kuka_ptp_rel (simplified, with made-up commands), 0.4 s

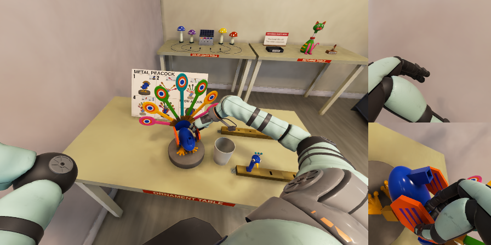R joints 15 63 -14 106 106 -68 -48, 449 -316 169, 41 -5 -91, 19 98 4, 13, tips 12 27 105, 18 52 105, 3 53 105. L joints 79 -9 48 131 -32 -98 89, 408 447 570, 94 29 -20, 32 -93 17, 81, tips 13 10 103, 18 -89 104, 3 -89 105. Torso joints 442. Base. Head -28 43. Camera 67 -41 649, 65 -35 -68, -47 -88 0

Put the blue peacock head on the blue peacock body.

R: PTP_REL {A1 -0.51, A2 2.95, A3 2.06, A4 2.13, A5 2.55, A6 0.10, A7 2.95}
R: GRIP(20.6)
R: SET_thumb({thumb_x 0.6, thumb_y -5.5, thumb_z 0.0})
R: SET_index({index_x 0.0, index_y 4.4, index_z 0.0})
R: SET_middle({middle_x 0.0, middle_y 4.3, middle_z 0.0})
L: PTP_REL {A1 0.03, A2 0.00, A3 -0.01, A4 0.08, A5 0.01, A6 -0.05, A7 -0.05}
